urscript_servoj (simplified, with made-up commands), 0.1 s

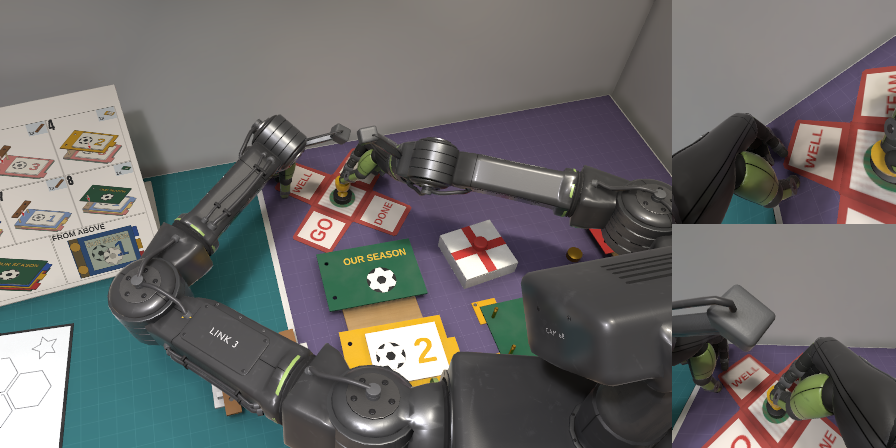R joints 89 -11 -90 66 -127 52 -81, 533 276 60, -2 58 -82, 100 5 1, 0, tips 18 41 124, 17 50 125, 7 45 63, -10 43 56, -22 41 51. L joints 77 65 -72 96 58 -76 54, 541 395 17, -6 -2 -100, -93 -37 6, 14, tips 15 -28 124, 14 -70 126, 7 -43 75, -10 -40 66, -21 -39 59. Torso joints 263. Base. Camera -201 242 885, 60 4 -80, 7 -100 0
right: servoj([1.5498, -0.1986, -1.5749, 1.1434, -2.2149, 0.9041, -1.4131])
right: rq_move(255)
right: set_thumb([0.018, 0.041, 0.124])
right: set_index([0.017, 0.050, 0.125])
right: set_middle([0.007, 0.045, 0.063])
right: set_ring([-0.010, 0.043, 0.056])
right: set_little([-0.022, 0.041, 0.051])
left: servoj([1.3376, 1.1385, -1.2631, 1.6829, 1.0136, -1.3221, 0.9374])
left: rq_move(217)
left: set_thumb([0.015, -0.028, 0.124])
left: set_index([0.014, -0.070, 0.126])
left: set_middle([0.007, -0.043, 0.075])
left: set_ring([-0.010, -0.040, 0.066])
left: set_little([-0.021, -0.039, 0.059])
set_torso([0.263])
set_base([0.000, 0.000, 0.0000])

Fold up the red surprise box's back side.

right: servoj([1.5396, -0.2042, -1.5851, 1.1353, -2.2157, 0.9039, -1.4161])
right: set_thumb([0.016, 0.049, 0.121])
right: set_index([0.018, 0.042, 0.122])
left: servoj([1.3489, 1.1331, -1.2542, 1.6721, 1.0382, -1.3301, 0.9133])
left: rq_move(255)
left: set_index([0.017, -0.057, 0.123])
set_base([0.000, 0.000, -0.0001])
